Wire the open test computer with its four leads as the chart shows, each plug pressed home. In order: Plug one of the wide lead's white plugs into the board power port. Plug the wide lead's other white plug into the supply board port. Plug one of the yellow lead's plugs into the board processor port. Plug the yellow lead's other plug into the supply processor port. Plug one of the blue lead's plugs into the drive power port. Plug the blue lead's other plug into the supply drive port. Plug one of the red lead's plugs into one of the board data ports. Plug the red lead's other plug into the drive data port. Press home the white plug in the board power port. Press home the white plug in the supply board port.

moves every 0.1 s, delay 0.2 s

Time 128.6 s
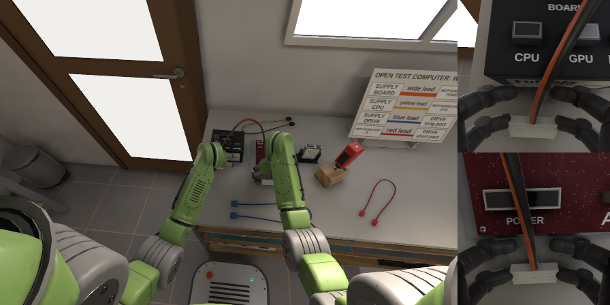C555 R540686344501600502600500490031t518477630i518523630m482532632r482469631e546634267 L487676362505587550600500490031t518523631i518476630m482468632r482531631e455634260

hold
hold
hold
hold
hold
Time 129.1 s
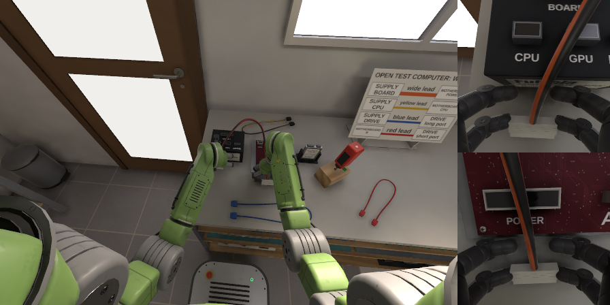C555 R540686344501600502600500490031t518477630i518523630m482532632r482469631e546634267 L487676362505587550600500490031t518523631i518476630m482468632r482531631e455634260

hold
hold
hold
hold
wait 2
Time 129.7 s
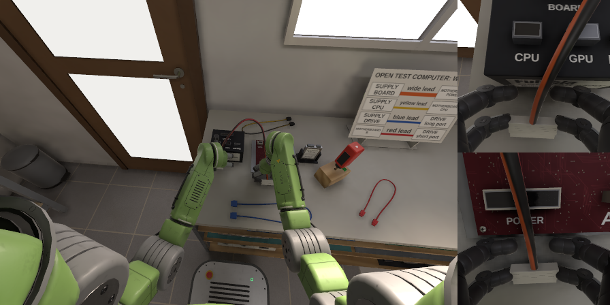C555 R540686344501600502600500490031t518477630i518523630m482532632r482469631e546634267 L487676362505587550600500490031t518523631i518476630m482468632r482531631e455634260

hold
hold
hold
hold
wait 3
